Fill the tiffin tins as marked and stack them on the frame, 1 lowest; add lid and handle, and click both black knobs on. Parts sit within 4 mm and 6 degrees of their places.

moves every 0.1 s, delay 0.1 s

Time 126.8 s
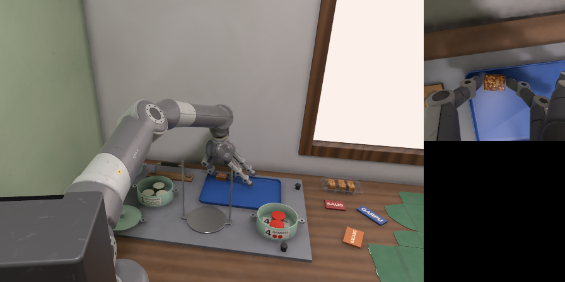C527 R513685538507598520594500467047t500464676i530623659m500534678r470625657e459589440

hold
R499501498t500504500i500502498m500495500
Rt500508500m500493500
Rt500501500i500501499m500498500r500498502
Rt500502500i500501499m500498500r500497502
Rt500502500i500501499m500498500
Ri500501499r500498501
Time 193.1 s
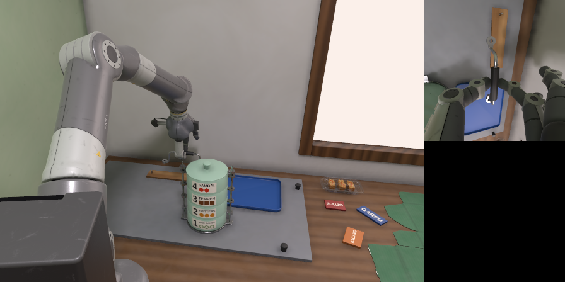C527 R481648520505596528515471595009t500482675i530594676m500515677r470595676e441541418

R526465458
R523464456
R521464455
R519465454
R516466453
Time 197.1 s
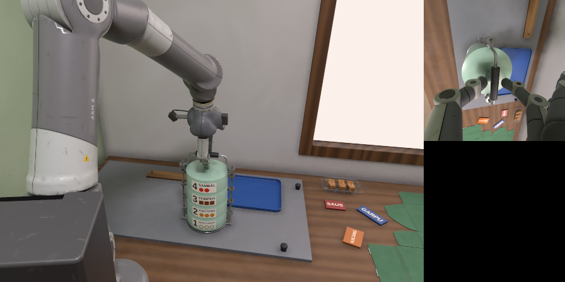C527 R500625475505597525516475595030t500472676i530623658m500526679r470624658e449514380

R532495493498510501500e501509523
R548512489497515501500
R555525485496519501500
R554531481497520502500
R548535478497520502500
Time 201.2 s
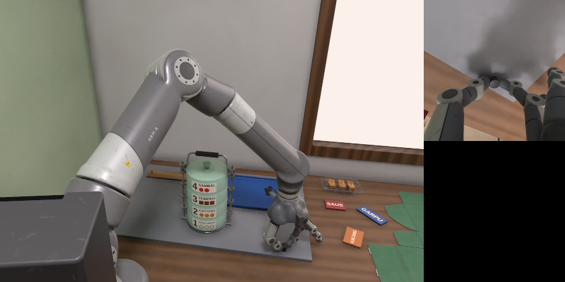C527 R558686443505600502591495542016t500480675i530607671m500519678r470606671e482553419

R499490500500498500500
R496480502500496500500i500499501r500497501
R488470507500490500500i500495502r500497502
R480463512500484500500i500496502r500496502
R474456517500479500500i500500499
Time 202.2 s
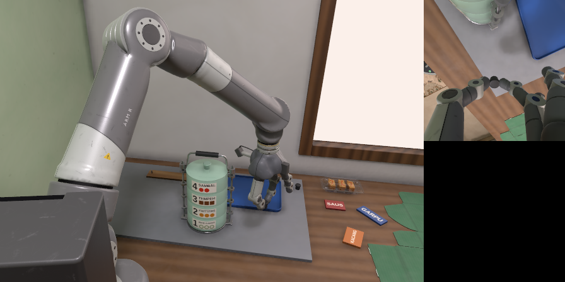C527 R539648455504600505555494583016t500480675i530597675m500519678r470598676e463528402

R472452519499477501500i500498501
R475456517499479500500
R479463514500483500500
R484473511500487501500
R492486506500493501500
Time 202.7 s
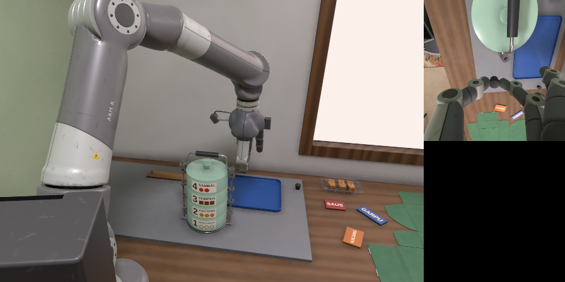C527 R524623465502600506518494598016t500480675i530595676m500519678r470597676e458520392

R498496501
hold
hold
hold
hold
R500501499
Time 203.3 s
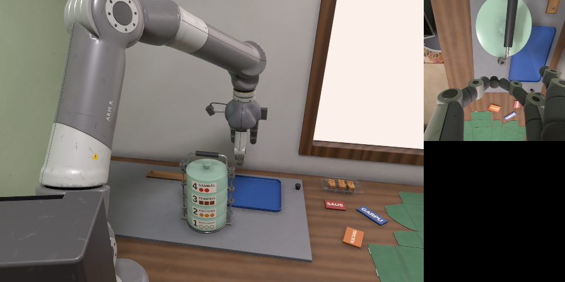C527 R524622466501600506516494599016t500480675i530595676m500519678r470597676e458520392

hold
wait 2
R493501506t500515494i500502499m500477490r500501499
R488501512500500499500t500522490m500466483
R488502513t500523490i500501499m500466483r500500499
R491504508i500499500r500498501
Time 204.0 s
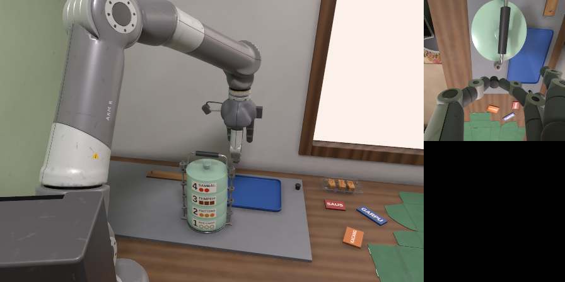C527 R519623471502600505516494599014t500480675i530596676m500518677r470597675e456521394

R495507504
R496509503m500466483r500498501
R497511502
R499512500
R500511499
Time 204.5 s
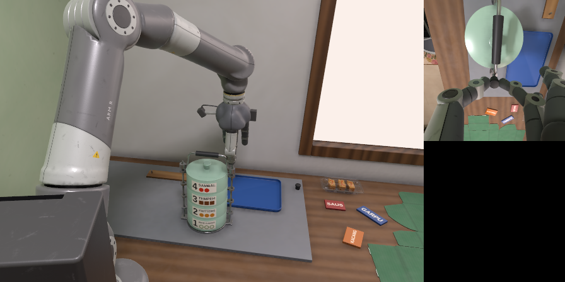C527 R518628472502600505516495599014t500480675i530595676m500518677r470595676e456522396

R500509499
R500508499
R500508499
hold
R500502498
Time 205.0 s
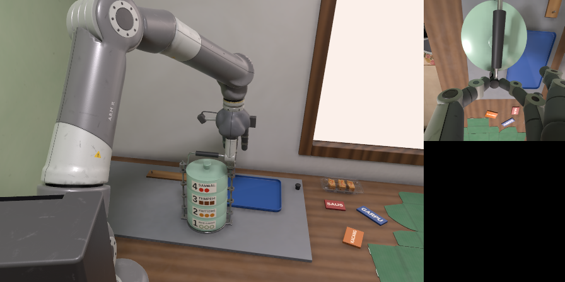C527 R518631472502600505516494599014t500480675i530595676m500518677r470595676e456523398

hold
hold
R500503499t500526487m500461478
R500505499t500534481m500450467
R499507499t500536480m500449465
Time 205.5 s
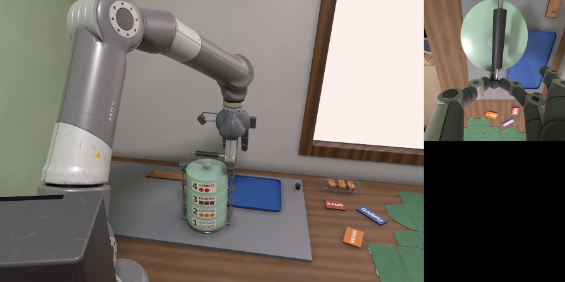C527 R518632472502600506516494599014t500481675i530595676m500518677r470595676e456523398

R499510499m500448465
R500513499499500500500
R500515499
R499515500i500499500
hold
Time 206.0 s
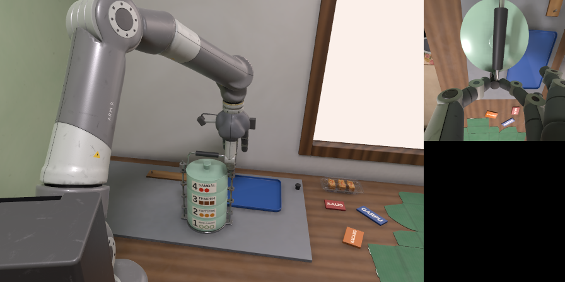C527 R518632472503600506516494598013t500482674i530594676m500518677r470595676e456524398

hold
R500508499t500531484i500499501m500453471r500498501
R500501499t500526488i500496502m500459478r500495502
R500499499t500521491i500493503m500466484r500493503
R499497499t500516494i500492503m500474489r500493503
R499497499t500511496i500493502m500483493r500494502
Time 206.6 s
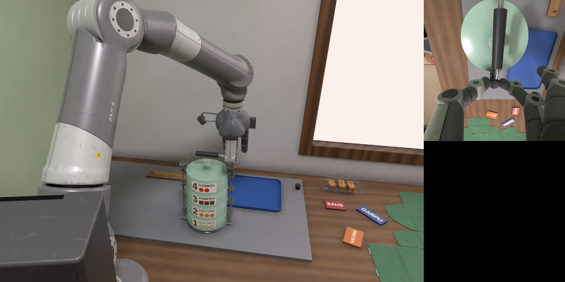C527 R518632472502600505516495599014t500481675i530588679m500518678r470589679e456524398

Rt500506498i500499500m500490496r500498500
Rt500505498i500504499m500492497r500503499
Rt500504499i500508497m500493498r500507497
R501497499t500503499m500495499
R505491499501502500500t500501500i500499500m500498500r500499500
R513486499501505502500t500499500i500494502m500501500r500495502
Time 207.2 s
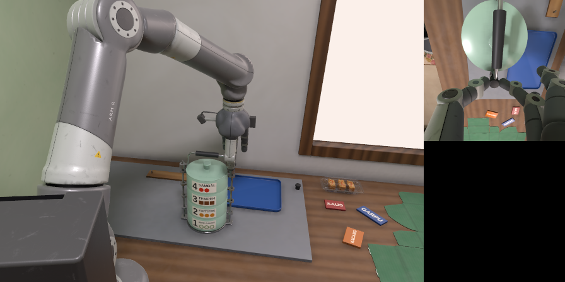C527 R518630473502600505517495598015t500479676i530592677m500517678r470592677e456523397

R527498500502511505500t500498500m500504500
R539516502503518507500t500491500i500511495m500510500r500511495
R547526504504523508500t500491500i500521490m500509500r500517492e533533533
R549527505505525508500i500525488r500523488e537537531
R549529508507525508500i500519489r500518490e540539526
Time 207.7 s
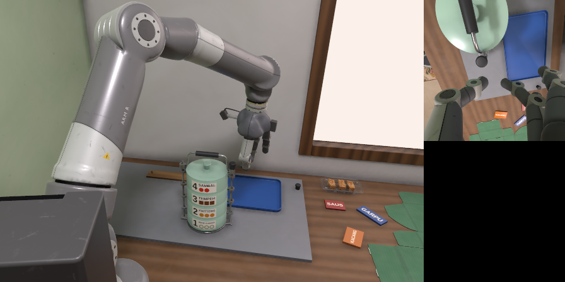C527 R539636476492599511550494586031t500472676i530606671m500526678r470603672e471534408

R548530512508525507500i500515489r500516489
R546531517508526506500i500512490r500513490
R542531521509526506500r500510492
R540531524510526505500i500506496r500507495
R539531526511526503500
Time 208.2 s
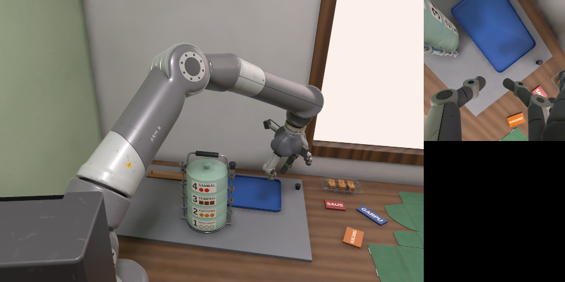C527 R561651486488596527583494556034t500470676i530623658m500527678r470622659e490555416

R535531530511526502500
R532530534511526501500
R528529538512526500500
R524528540512526499500
R520527541511525499500
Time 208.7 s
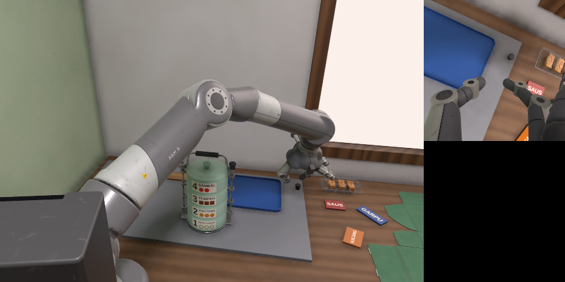C527 R580668507504587548600492505034t500470676i530625657m500528678r470625657e498574422

R517526540511524498500
R513523531509519497500
R507519520506513497500
R502510510
R499504503502502499500
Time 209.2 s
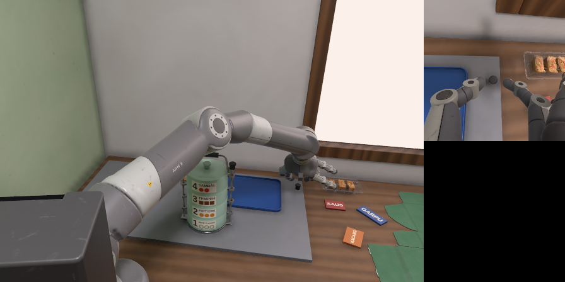C527 R586679522521581555597492475034t500470676i530625657m500528678r470625657e498589426

R499499499
hold
hold
hold
R500509500500502500500
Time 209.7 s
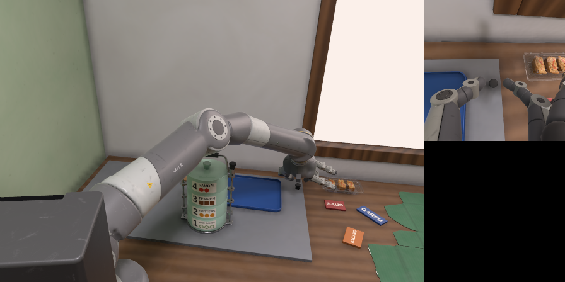C527 R586679523521580555596492475034t500470676i530625657m500528678r470625657e498588426

R500518501500503500500
R499520500
R500514498
R500506497
hold
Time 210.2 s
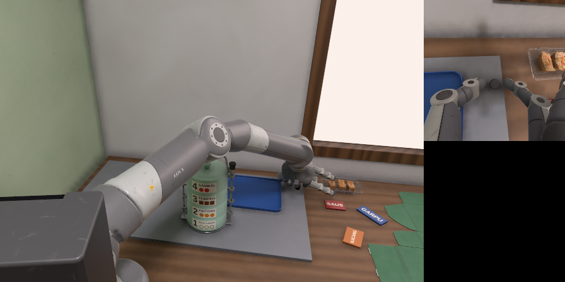C527 R587686524523580555596492472034t500470676i530625657m500528678r470625657e498594427

hold
Rt500503500m500496500
Rt500511500m500488500
hold
Rt500512500m500489500
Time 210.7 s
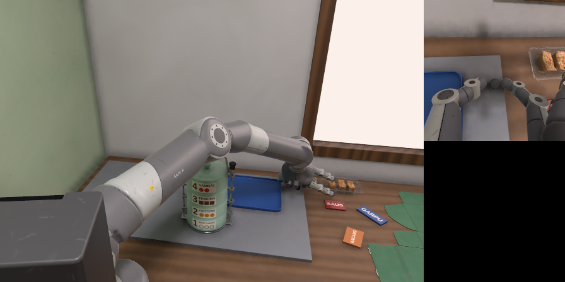C527 R586686524523580555596492472018t500478676i530625657m500519678r470625657e498593427

R500501498t500502499i500499501m500497498
Rt500504498i500496504m500491496r500497503
Rt500507496i500493506m500485493r500493506
Ri500492507r500492506
Rt500509497i500490508m500486495r500492506
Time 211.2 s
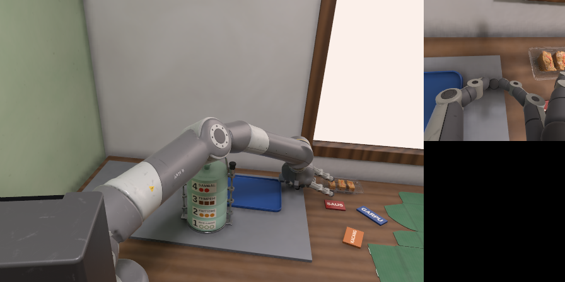C527 R587686524523580555596492472016t500478675i530617663m500517677r470619662e498594427

Ri500492505r500492506
Ri500494504r500492505
Ri500496503r500492505
Ri500493504r500492505
Ri500494504r500492505
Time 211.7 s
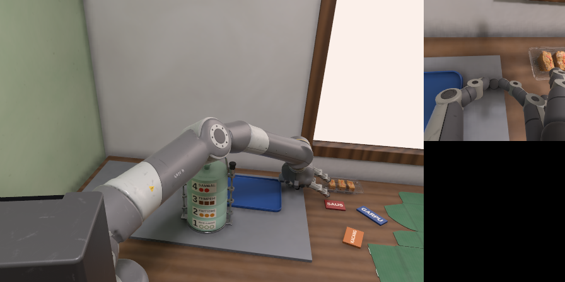C527 R587686524523580555596492472016t500478675i530608670m500517677r470607670e498594427

Ri500497501r500492505
R499499497i500497501r500493504
R496491496500499500500
R491480495500496500500t500507497i500495503m500489496r500497501
R480472489500490499500t500506498i500494503m500490497r500498501e489471501
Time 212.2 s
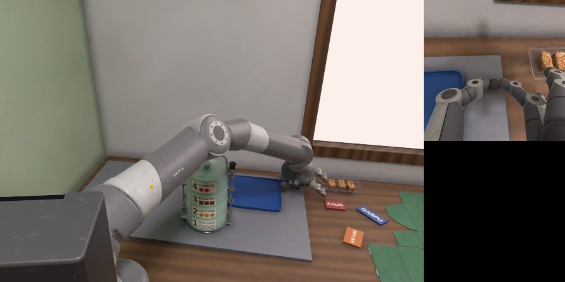C527 R584681522520580556597492477016t500478675i530601674m500517677r470597675e497589427

R467470482500484500500m500492497r500498501e487459497
R457467478500480500500i500497501m500490497r500497501e488452491
R452465477500477500500t500507498i500498501m500488496r500498500e487453487
R451464477499476501500t500508497i500498501m500487495
R451464477499476501500t500509497m500486495
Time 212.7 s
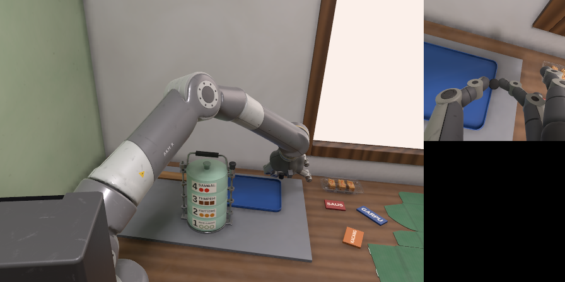C527 R562664512501580560599490511016t500478675i530596676m500517678r470595676e490559419

R452463477499477501500
R452462478499477502500i500499500
R452462480499476502500r500500501
R453462480499476501500
R453461480499476501500
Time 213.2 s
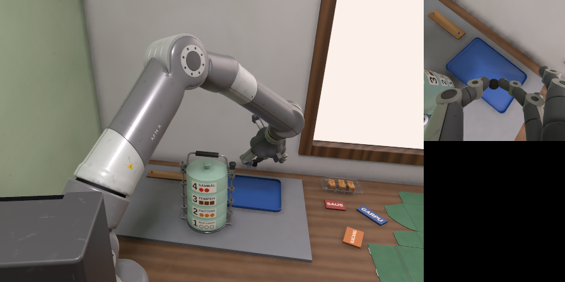C527 R535643500476580555585490551016t500478675i530594677m500517678r470596676e483539407

R453460481499476501500
R453461481499476501500
R452462480499476501500
R450465479499476501500
R449470478499477501500
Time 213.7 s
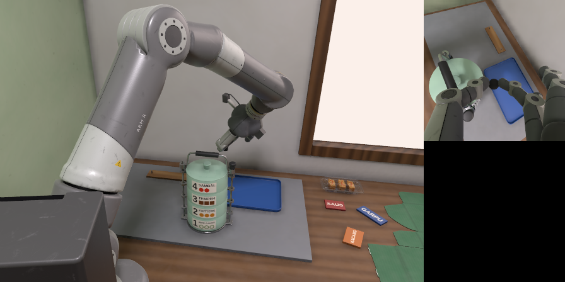C527 R505621487454580537552490585016t500478675i530594676m500517678r470595677e475526395

R449480476499478501500
R452492476499479501500
R465508482499482501500
R481520490498487501500
R493517495499493501500
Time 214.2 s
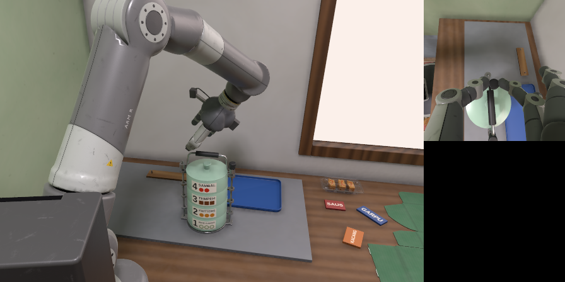C527 R486622478444580521523491597016t500479675i530594676m500517678r470595677e470522390

R498506498500497500500t500508498m500489496
Rt500508497m500487495r500500499
R501505499t500509497m500486495
hold
R500504498t500507498m500487496
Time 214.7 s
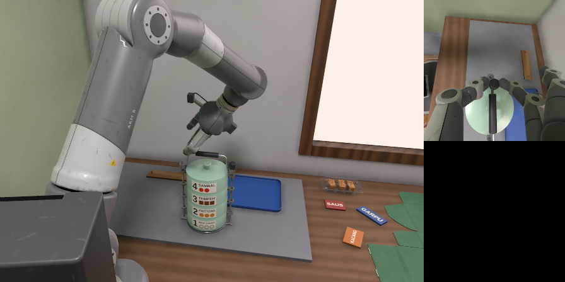C527 R486622478444580520521491597016t500479675i530594676m500518678r470595676e471522391

R493505499499500500500t500505499m500490497
R487507500t500503499m500492497
R487511501499501500500i500503499m500493498r500502499
R491514500t500501500i500507496m500496499r500507497
R496514499i500511495r500510495
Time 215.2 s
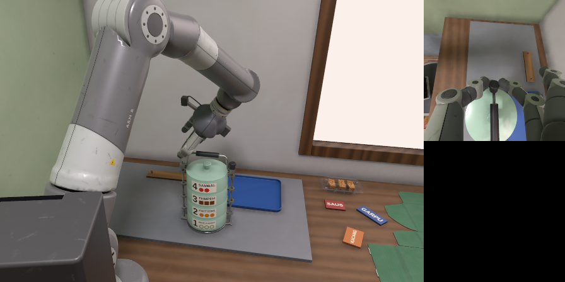C527 R481627478444581519522493597016t500479675i530598675m500517678r470599674e469523392

R499512499i500511494r500510495
R500509498i500509495m500497499r500509495
R500508498t500503499i500506496r500507496e500508513
R501508499i500505497r500506497
R500508499500500499500i500504497r500504497
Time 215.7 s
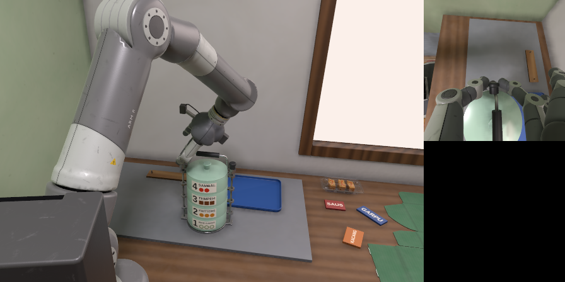C527 R480632478444581519522492597016t500478676i530610668m500517678r470610668e469524394

R500504499499500494500i500504498m500498499r500503498
R499501498497500487500i500503498
R496498499496500480500r500502498
R495498500496499476500t500501500i500501499r500502499
R496498500495499475500
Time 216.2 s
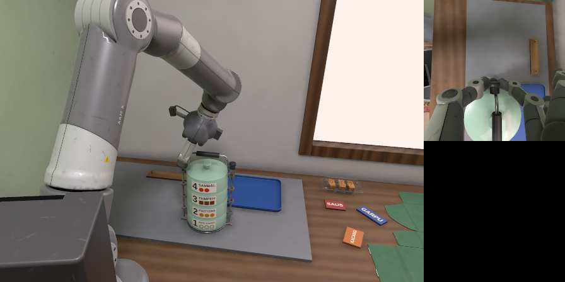C527 R480633478472595514519491598013t500480675i530614666m500516677r470615665e459520390

R497499500495500475500r500501499
R496499500496500478500m500498500
R496499500497500483500
R498500499499500490500r500501499
hold
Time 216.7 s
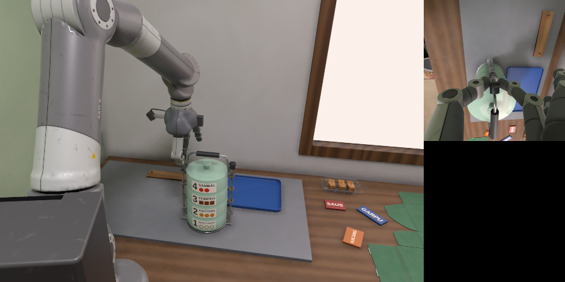C527 R479632478501600509517491598012t500480675i530614665m500515678r470614665e447517387

hold
Rt500501500
Rt500503500i500501499m500496499r500501499
Rt500508497i500499500m500489495r500499501
Rt500514495i500495503m500480491r500495504
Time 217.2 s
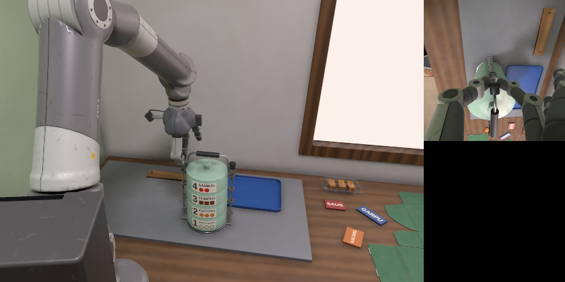C527 R479632478501600509517490598001t500484674i530614665m500509675r470615664e447517387

Rt500516493i500492505m500477489r500493505
Rt500511496i500492505m500485493r500492505
R500503498t500505498i500493505m500491497r500492505
R500505498t500497503i500517488m500508504r500516488
R500508498t500499502
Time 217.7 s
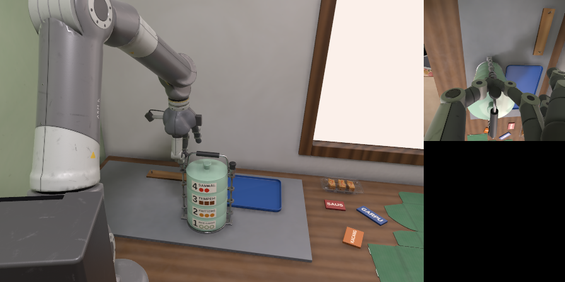C527 R479633479501600510516490598000t500488674i530615665m500506674r470614665e447517387

R500511497499500500500t500498501i500514489m500502502r500515489
R500511498i500503497m500495499r500502498
R500512498t500501499i500499501r500497502
Ri500501499r500496503
Rt500502500m500496500
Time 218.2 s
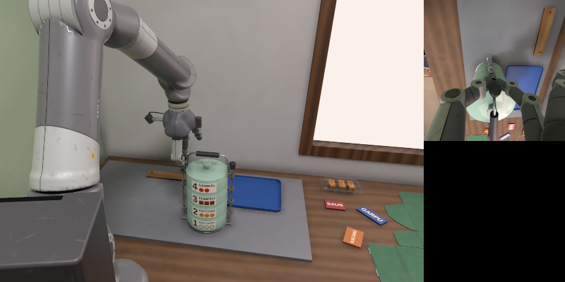C527 R479634479502599510516490598001t500485674i530620661m500509675r470620661e447518388

Ri500501499r500498502
Ri500499501
Ri500497502
R500510497i500498501
R500503497
R500496498i500499500m500497500
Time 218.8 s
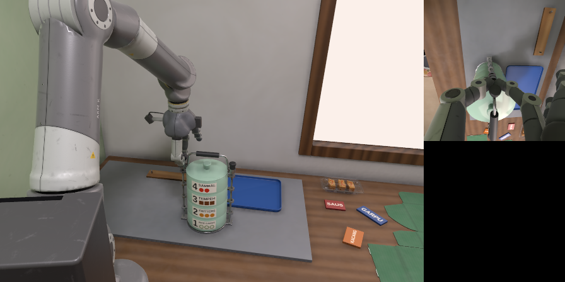C527 R479633478502600509516490598001t500486675i530618662m500510676r470618663e447517387

R500495498t500501500i500500501m500498500
Rt500499500m500500499
Rt500497500m500503499
Rt500495500m500504499
Rt500493500i500502498m500507500r500501499
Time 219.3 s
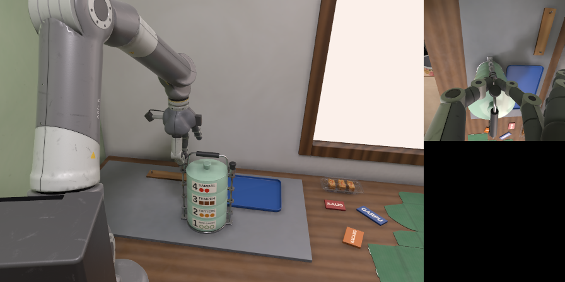C527 R479632478501600509516491598004t500484675i530617663m500511675r470618663e447517387

Rt500490501i500505496m500511502r500504497
Rm500510502r500505496
Rt500494501m500508502r500505496
Ri500505496
Rt500498500i500504496r500502498
